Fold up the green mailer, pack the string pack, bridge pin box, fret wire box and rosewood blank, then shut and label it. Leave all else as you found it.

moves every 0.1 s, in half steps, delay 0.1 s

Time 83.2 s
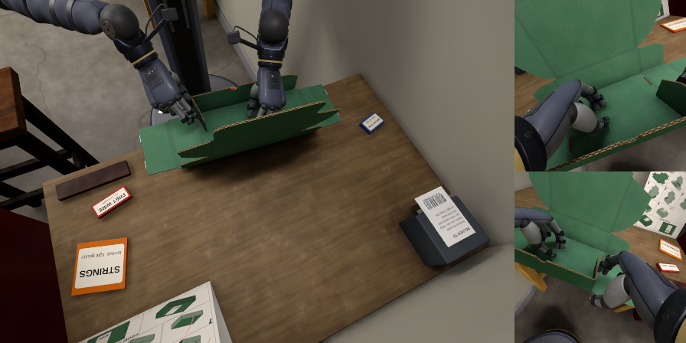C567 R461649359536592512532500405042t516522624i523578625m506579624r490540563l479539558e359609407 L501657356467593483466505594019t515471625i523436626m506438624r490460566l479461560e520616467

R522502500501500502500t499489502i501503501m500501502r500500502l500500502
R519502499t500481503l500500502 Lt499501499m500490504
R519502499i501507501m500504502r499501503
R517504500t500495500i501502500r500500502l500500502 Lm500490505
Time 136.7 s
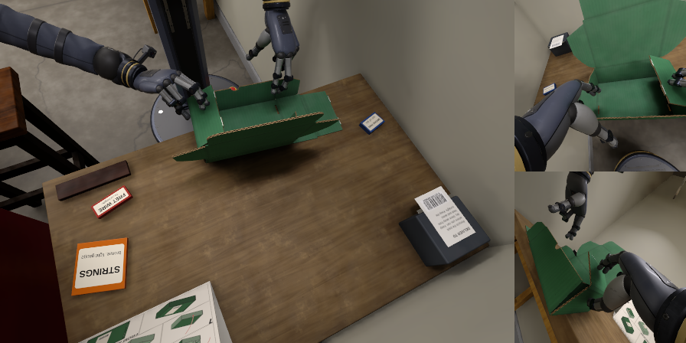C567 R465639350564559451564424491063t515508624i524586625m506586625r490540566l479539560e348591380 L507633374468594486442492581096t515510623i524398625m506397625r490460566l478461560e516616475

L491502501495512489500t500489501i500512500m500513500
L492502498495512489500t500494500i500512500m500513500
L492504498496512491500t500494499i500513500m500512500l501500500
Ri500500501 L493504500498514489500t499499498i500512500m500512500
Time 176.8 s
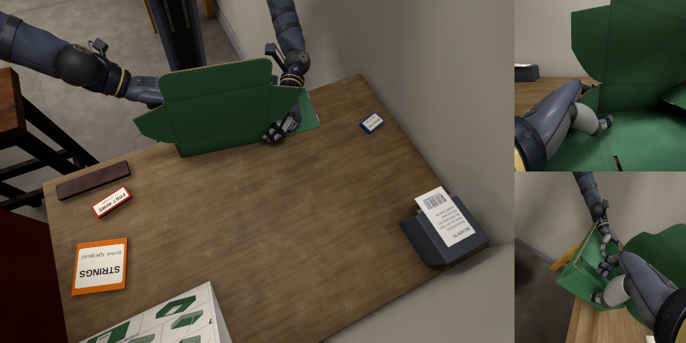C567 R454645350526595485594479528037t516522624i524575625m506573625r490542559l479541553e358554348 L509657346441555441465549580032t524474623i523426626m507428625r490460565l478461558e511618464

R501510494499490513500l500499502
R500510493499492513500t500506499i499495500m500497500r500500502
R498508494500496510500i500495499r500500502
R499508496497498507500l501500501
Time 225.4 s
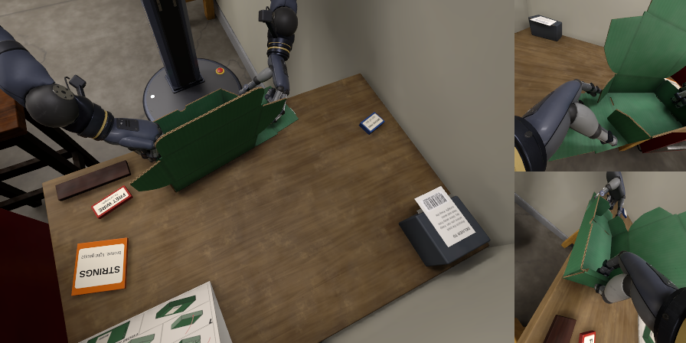C567 R443650323508597477595500532003t512540622i522556623m508560623r490543556l478542551e366564369 L504651362437560451440502580091t515507624i523401626m507400626r490460566l478461560e519609484

L536498471492502491500t500498500m500501500
L526498470492502491500i500501500m500501500
L518500473493502493500i500501500
L509500474493502493500
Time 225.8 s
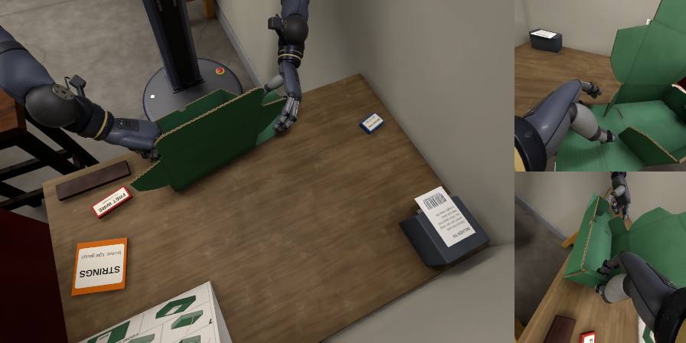C567 R443650323508597477595500532003t512540622i522556623m508560623r490543556l478542551e366564369 L510651355439560448442511580084t515503624i523404625m507403625r490460566l478461560e526604477

Rt507529485 L507500475494500495500e523470467
L496502476494500495500e524466461
L488506479494500495500e520464459
L479510480493500497500
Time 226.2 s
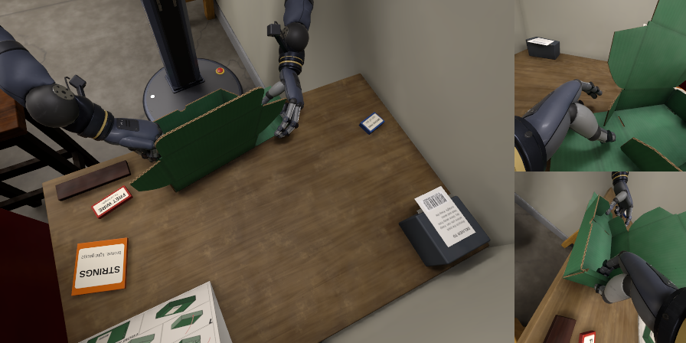C567 R443650323508597477595500532003t513540622i522556623m508560623r490543556l478542551e366564369 L510651350442560445443518580084t515503624i523404625m507404626r490460566l478461560e531597470

L470510482493500497500t500499500m500501500
L464508479496500498500
L462506480497500499500
L465504478497500499500
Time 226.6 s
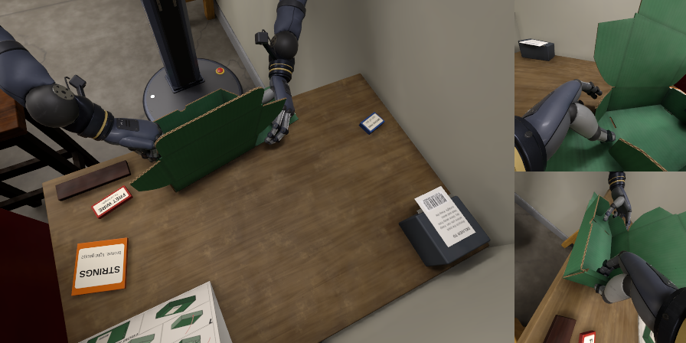C567 R443650323508597477595500532003t513540622i522556623m508560623r490543556l478542551e366563369 L504652346443559443443522579082t515502624i523404625m507404626r490460566l478461560e529595463

L468504478498500497500t500503500i500498500m500498500
L476504483498500497500
L486508490496500498500t500502500
L494508495494500499500
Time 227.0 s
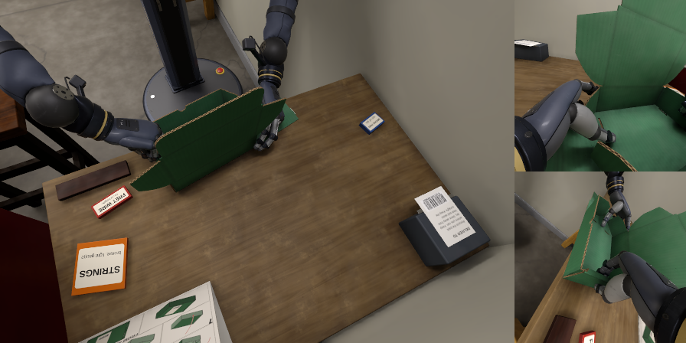C567 R443650323508597477595500532003t513540622i522556623m508560623r490543556l478542551e366564369 L498653342444559442444524579087t515504624i523402625m507403626r490460566l478461560e523597459

L498512497493500497500
L498514497492500496500
L497520499491500497500
L496518501493500497500t495499500
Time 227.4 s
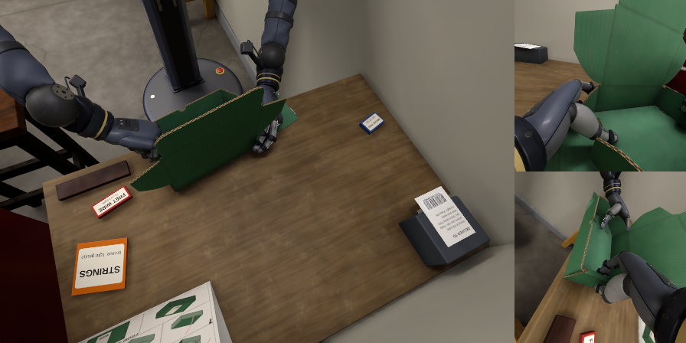C567 R443650323508597477595500532003t513540622i522556623m508560623r490543556l478542551e366564369 L498655341445556438444530577087t520505625i523402625m507403626r490460566l478461560e522595456

Lt491500500
Lt489500500
Lt487501499
Rt506525488i499490495m498486493 Lt486501499
R502502499t503511496i500496498m499494497 Lt484501499
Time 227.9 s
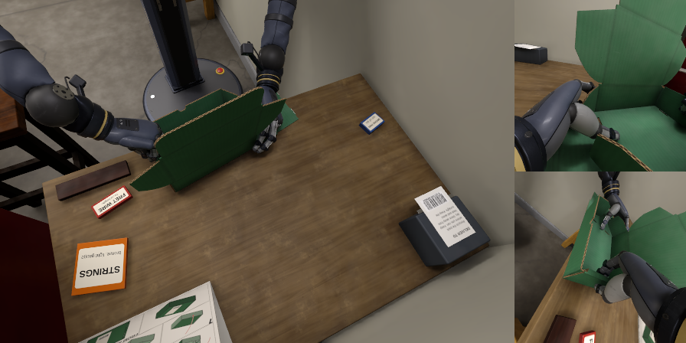C567 R443650323508597477595500532003t513540622i522556623m508560623r490543556l478542551e366564369 L498655341444555438444531577086t523503625i523402625m507403626r490460566l478461560e522595454

Rt500499500i500501500m500501500 Lt487499499i500501500m500501500
R504502499t500498500i499502500m500502500 Lt492496500i500502500m500502500r500500499l501500499
Rt500498500i500503501m500503500 Lt494491501i500505501m500504500r500500497l501500498
R503502498t501498499i500503500m500503500 L497516502t494484501i500508501m500508500l501500497
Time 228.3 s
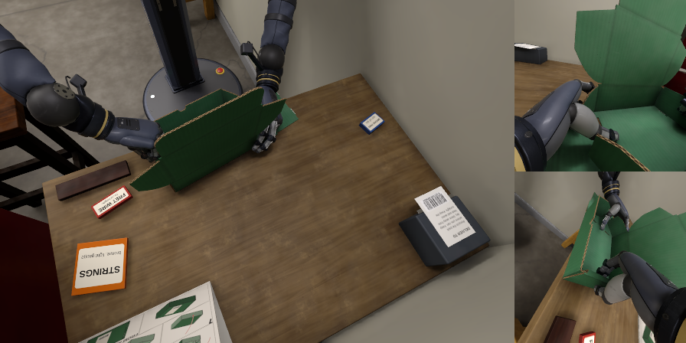C567 R443650324508597477595500532009t512536623i522558623m508562623r490543556l478542551e366564369 L497655341444555438444531577084t522503625i523404625m507404625r490460566l479461559e522595454

R503502498 Lt494482501i500508501m500508500r500500497
R503500498i499501500 L497514502t493484500i500507500m500507499r500500497l501500497
Rm500501500 L495512503m500503500r500500497
L496510505t493495499i500507500m500505500r500500497l500500498
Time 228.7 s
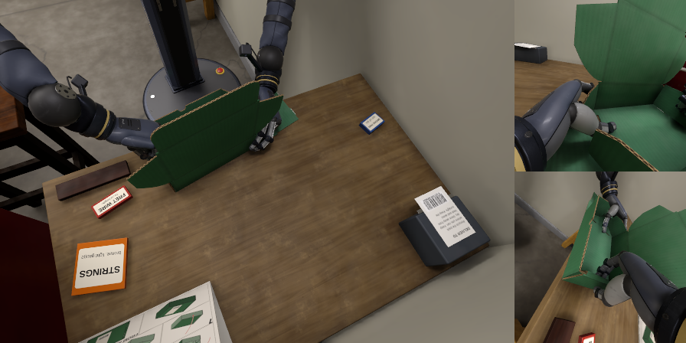C567 R444650324508597477595500532015t512533622i522561624m508565624r490543556l478542551e367564369 L497657341444555438444531577059t523486626i523411626m507413625r490460562l479461556e521595455

Rt503498501i501504501m498502501r500497510l501497509 L496508505t493497499i500507500m500505500l500500498
Rt503502501i501502501m498499501r500497508l501497507 L498510504t493500499i500505500m500503500r500500499l500500499
Rt503507499i501498500m499497500r500499504l501499504 L498510504t493508500i500500499m500497500r500500502l500500502
Rt502511497i500495499m499494498r500500497l500500498 Lt493513500i500497500m500494500l500500504
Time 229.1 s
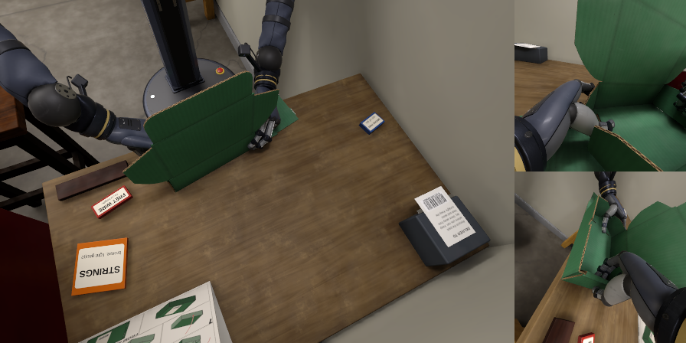C567 R444650323508597477595500532018t514532623i523564625m506567625r490540564l479539558e367563369 L496657342445555437444532577052t522482624i523414626m506417625r490460560l479461554e520596455

Rt501507498i500497499m500496499r500500497 Lt492515500i500496500m500494500r499499505
Rt501504499i500499500r500500497l500500498 Lt491517499i500496500m500496500
Rt500501500i500502500m500499500r500500497l501501498 Lt489515499i500502500m500502500l500500502
Rt500499501i500502501r500501498 Lt488519498i500501500m499500500r500500502
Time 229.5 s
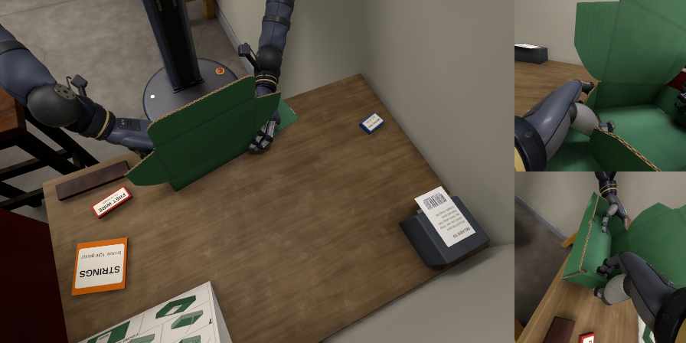C567 R444650323508597477595500532013t515535623i523562624m506564624r490541560l479540555e367563369 L496656342445554437444532576061t522486624i523410626m507410625r490459565l479461558e520596455

Rm500500501l500501499 Lt487519498m499500500
Rt500499500i500502500r500501501l500500501 Lt485520498m500499500
Ri500501500m500501500r500500502 Lt484519497
Rt500499500r500500503l500499503 L496516508t483519497
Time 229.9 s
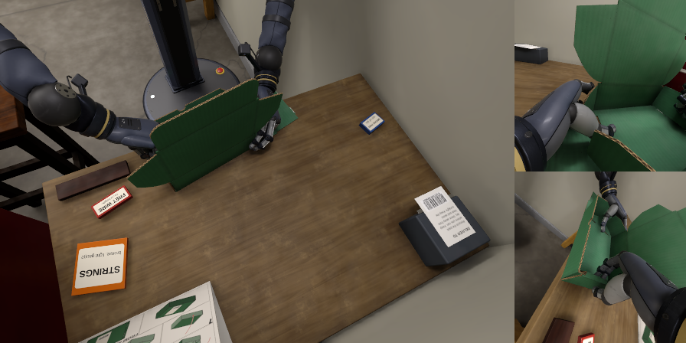C567 R444649324508597477595500532018t514532624i523564625m506566626r490541559l479540554e367563368 L497656341445554436443532576065t521491624i523411626m506411625r490460566l478461559e520596455

Rr500499503 L496516508502502496500t482519496
Rm500499500l500499502 Lt484517497i500499500
Rt501501500 Lt492504500i500502500m500502500r500500499
L497520509t495496500i500504500m500504500r500500497l501499498
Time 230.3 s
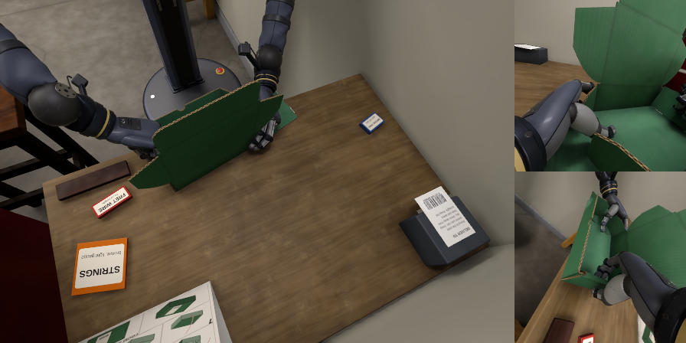C567 R444649324508597477595500532020t514531624i523565625m506567625r490540562l478539557e367563368 L496655341445554436444532576067t520493625i523410626m506411625r490460566l478461559e521596455

Lt495490499i500507500m500507499
Lt493495499i500505500m500505499r500500497l501499497
Rt501500500 Lt492496500i500507500m500506500r500500497
R501504497r500500501 Lt492498500i500507500l500500498
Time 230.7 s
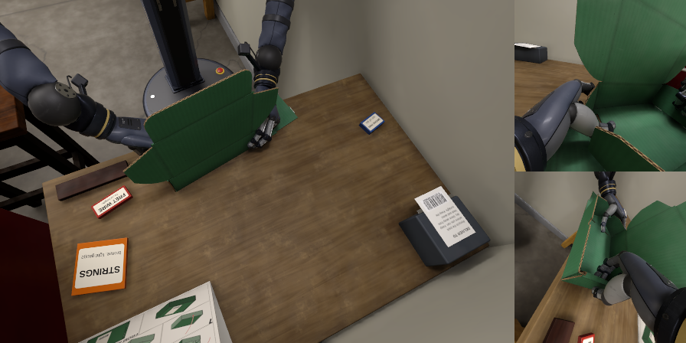C567 R444649324508597477595500532019t515531624i523565625m507567625r490540563l478539557e367563369 L496657342445555437444532577054t523485624i523414625m506417624r490459563l479460557e521596456

R499504496i500501500l501500501 Lt492500500i500506500r500500497l500500498
Lt492501500i500505500r500499498l500500498
Rr500500501 Lt492502500i500504500l500500499
Rt500497500m500498500r500500502l500500502 Lt492503500i500503500m500501500r500499501l500500501
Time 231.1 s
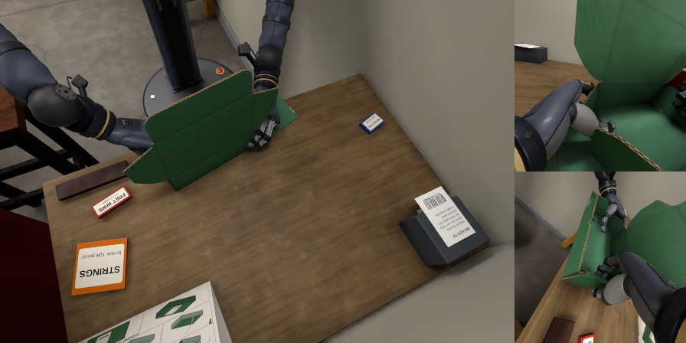C567 R444650323508597477595500533020t515531624i523565625m507567625r490540563l479539558e367564369 L496657342445555437444532577052t523485624i524416625m506419625r490459560l479460554e521596455

Lr500500502
R501502497500496500500t500503500i500496500m500499500r500500502 Lt492503500r500501503l501500502
R499502496500486500500t500504501m499500500 Ll501501502
R498502497500478500500 Lr500500502
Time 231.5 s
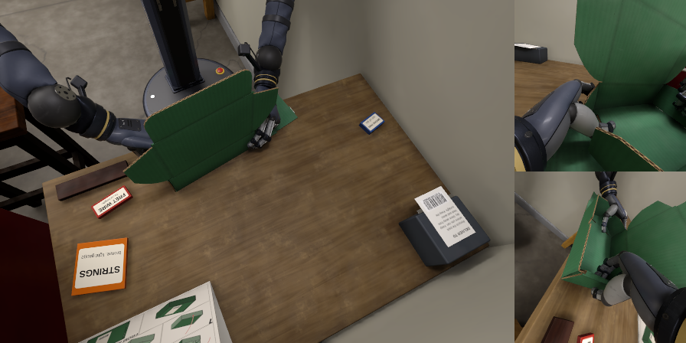C567 R444650323509597477594500535020t515531624i523564625m507567626r491540566l479539559e367564369 L496657342445555437444532577052t523485624i524416625m506419625r490459562l479460556e521596455

R497502495500476500500t500504500i500501500 Lt492504500l500500502
R498502497501480502500t500505500 Li500502500r500500501l500500501
R499502498501486502500t500506500 Lm501500500r500500501l500500501
R499502498500492500500t500501500 Lm500499500
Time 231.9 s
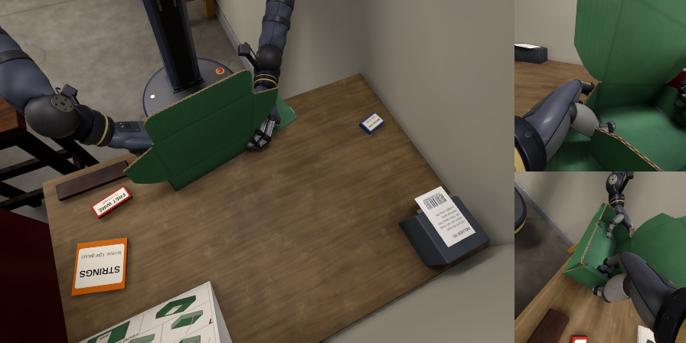C567 R444650323512597479587500549016t515535625i524566626m506567626r491540566l479539559e371566369 L496657342445555437444532577053t523485624i524416625m506419625r490459564l479461558e521596455

Rt501511496i499492498m500493498r500500499l500500499 Lm499500500r500500501
Rt502524488i498485495m500486494r500500497l500500497
Rt505536480i497479492m500481491l501500497 Lm500501500
Ri498484493m500486493r500500497
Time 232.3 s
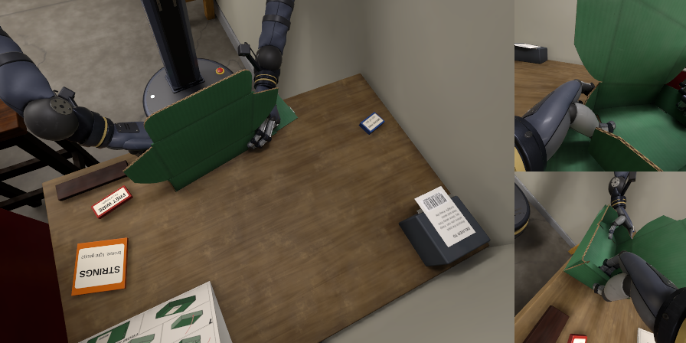C567 R443650322513597479586500551005t515540623i523560624m506561624r491541564l479539558e372566369 L496657342445555437444532577053t523485624i524416625m506419625r490459565l479461558e521596455

Rt504532482i498486494r499500497l501501498
Rl500500498
Rr500500497l500500498
Rr500501497l500500498
